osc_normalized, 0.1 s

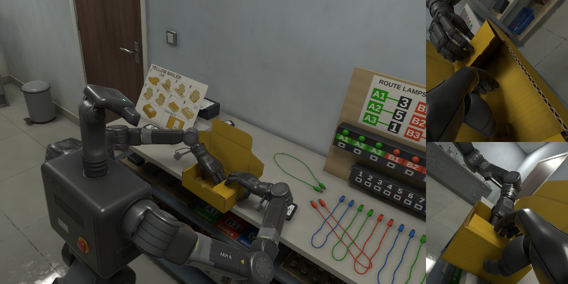R 511 -130 918, 2 59 -81, 3 81 59, 56, tips 15 11 125, 21 83 125, 4 81 125, -12 84 121, -28 86 109. L 536 2 868, 18 -3 -98, 4 100 -2, 72, tips 15 -2 124, 21 -88 125, 4 -89 125, -13 -90 122, -27 -90 109. Base. Camera -365 -675 1805, 67 51 -54, 64 -77 7

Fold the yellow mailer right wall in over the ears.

[0.002, 0.007, -0.020, -0.105, 0.000, 0.000, -0.11, 0.003, 0.019, -0.006, 0.000, -0.017, 0.000, 0.000, 0.000, 0.000, 0.000, -0.022, 0.000, 0.000, -0.019, 0.000, 0.000, 0.000, 0.000, 0.000, 0.000, 0.000, -0.43, 0.000, 0.000, 0.000, 0.000, 0.000, 0.000, 0.000, 0.000, 0.000, 0.000, 0.000, 0.000, 0.000, 0.000, 0.000, 0.000, 0.000, 0.000]
